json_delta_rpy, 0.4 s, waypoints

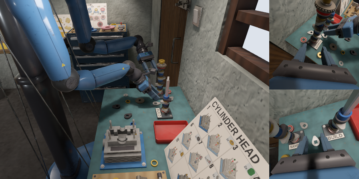R 479 31 66, 67 -2 -75, -3 -100 -1, 43. L 468 207 129, 38 -67 -64, -87 -49 0, 50. Base. Camera 365 -721 589, -1 84 -54, 100 -1 -2

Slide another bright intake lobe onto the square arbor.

{"right": {"position": {"x": 0.2, "y": -1.1, "z": -45.9}, "rotation": {"roll": -0.6, "pitch": 0.0, "yaw": 0.1}}, "left": {"position": {"x": -0.1, "y": -0.2, "z": 0.1}}, "base": {"forward": 0.1, "left": -0.1, "turn_left": 0.0}}
